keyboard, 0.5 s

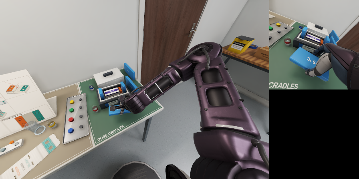R -78 453 287, -29 96 -6, -20 0 98, 48, tips 13 7 104, 20 68 105, 5 68 105, -8 34 50, -18 33 45. Base. Camera 551, 0 72 69, 100 0 0

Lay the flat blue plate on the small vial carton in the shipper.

> a36 r39 w89 q9 x15 ring 0 1 -1 little 0 1 -1
